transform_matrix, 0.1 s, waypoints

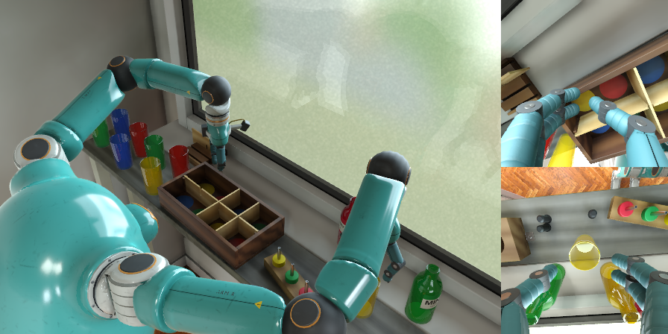R 450 -426 1110, -1 -1 -100, -5 100 -1, 69, tips 0 -44 146, 12 43 147, -12 43 147. L 451 88 1061, 4 8 -100, -49 -87 -9, 11, tips 0 15 145, 12 -14 147, -12 -14 147. Base. Camera -138 -776 1868, 49 61 -62, 77 -64 -1
right matrix: -0.999 -0.047 -0.007 0.450 -0.047 0.999 -0.008 -0.426 0.007 -0.007 -1.000 1.110; gripper: 0.069; thumb: 0.000 -0.044 0.146; index: 0.012 0.043 0.147; middle: -0.012 0.043 0.147
left matrix: 0.871 -0.489 0.036 0.451 -0.491 -0.868 0.078 0.088 -0.007 -0.086 -0.996 1.061; gripper: 0.011; thumb: 0.000 0.015 0.145; index: 0.012 -0.014 0.147; middle: -0.012 -0.014 0.147
base: 0.000 0.000 0.000

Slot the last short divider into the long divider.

right matrix: -0.999 -0.047 -0.007 0.449 -0.047 0.999 -0.008 -0.426 0.007 -0.008 -1.000 1.109; gripper: 0.070; thumb: 0.000 -0.045 0.146; index: 0.012 0.042 0.147; middle: -0.012 0.042 0.147
left matrix: 0.543 -0.837 0.074 0.488 -0.840 -0.540 0.052 0.162 -0.004 -0.090 -0.996 1.055; thumb: 0.000 0.014 0.145; index: 0.012 -0.013 0.147; middle: -0.012 -0.013 0.147
